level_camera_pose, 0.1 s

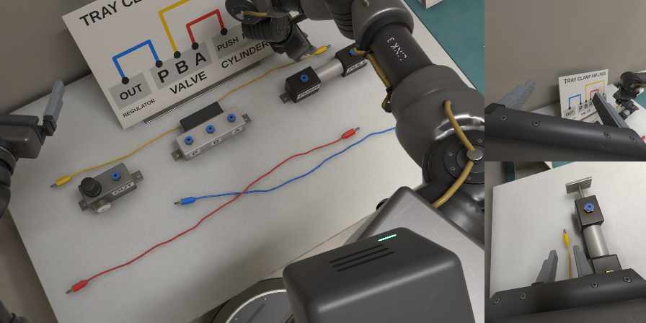R 149 1046 662, 51 81 29, 49 0 -87, 31. L -352 723 378, 6 27 96, 100 1 -7, 110. Camera 1119, 0 94 33, 100 0 0
R537761416551581529549500413031 L412681345506527596600501493110

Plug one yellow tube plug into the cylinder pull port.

R538765416552581528549500413031 L412681344506527596600501493110
